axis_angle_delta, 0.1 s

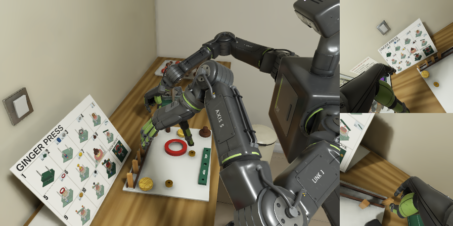R 576 -279 100, -1 0 -100, 96 -27 -1, 11, tips 15 28 125, 15 66 126, 6 43 75, -10 40 66, -22 39 60. L 449 196 307, 0 0 -100, -100 0 0, 96, tips 15 12 123, 21 -106 124, 4 -106 125, -13 -107 122, -28 -104 102. Base. Camera 385 726 736, 9 -84 -54, -99 -11 -1

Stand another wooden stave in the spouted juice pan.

right position: 0.1 0.0 -0.5; rotation: 0.08 -0.17 0.98 3.6; gripper: 1.1; thumb: 0.0 0.0 0.0; index: 0.0 0.0 0.0; middle: 0.0 0.0 0.0; ring: 0.0 0.0 0.0; little: 0.0 0.0 0.0
left position: 0.0 0.0 0.0
base: 0.0 0.0 0.0
